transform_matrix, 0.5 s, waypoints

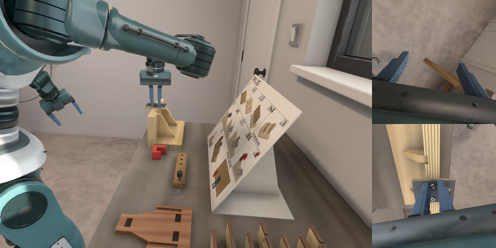R 461 -57 976, 0 -1 -100, -75 66 -1, 15. L 299 316 861, 49 9 -87, 83 -36 43, 88. Base. Camera -146 -682 1240, 73 57 -37, 63 -78 5
right matrix: -0.663 -0.748 -0.001 0.461 -0.748 0.663 -0.010 -0.057 0.009 -0.006 -1.000 0.976; gripper: 0.015
left matrix: 0.268 0.830 0.489 0.299 0.930 -0.355 0.093 0.316 0.251 0.430 -0.867 0.861; gripper: 0.088
base: 0.000 0.000 0.000

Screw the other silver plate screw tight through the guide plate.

right matrix: 0.357 -0.934 -0.001 0.461 -0.934 -0.357 -0.009 -0.058 0.008 0.004 -1.000 0.976
